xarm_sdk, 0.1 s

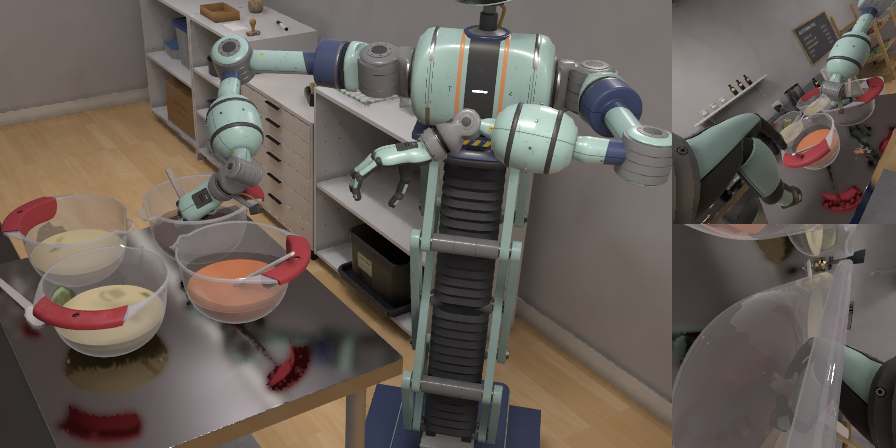R 261 -614 68, -63 -39 -67, 66 -73 -19, 15, tips 17 26 107, 17 67 108, 6 44 68, -10 41 60. L 429 -161 270, 11 -32 -94, -29 90 -34, 59, tips 15 -10 124, 21 -84 126, 4 -84 125, -13 -84 122. Camera 1859 98 988, -86 -20 -47, -23 97 1
right.set_servo_cartesian([260.8, -614.4, 67.7, -164.1, 45.8, 53.7])
right.set_gripper_position(132)
right.move_thumb(17.0, 25.7, 106.8)
right.move_index(17.2, 67.1, 107.7)
right.move_middle(6.4, 44.2, 67.8)
right.move_ring(-10.1, 41.0, 60.4)
left.set_servo_cartesian([429.4, -161.2, 270.1, -160.1, 0.1, -162.3])
left.set_gripper_position(525)
left.move_thumb(14.9, -9.6, 124.3)
left.move_index(20.8, -84.1, 125.7)
left.move_middle(3.8, -83.7, 125.2)
left.move_ring(-12.5, -84.5, 121.7)

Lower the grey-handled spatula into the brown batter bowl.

right.set_servo_cartesian([260.7, -614.3, 67.9, -164.1, 45.8, 53.7])
right.set_gripper_position(149)
right.move_thumb(17.0, 24.4, 106.9)
right.move_index(17.0, 68.6, 108.1)
right.move_middle(6.3, 43.8, 73.1)
right.move_ring(-10.1, 40.6, 64.7)
left.set_gripper_position(523)
left.move_thumb(14.8, -9.3, 124.3)
left.move_index(20.7, -83.7, 125.8)
left.move_middle(3.9, -83.5, 125.4)
left.move_ring(-12.5, -84.2, 121.6)
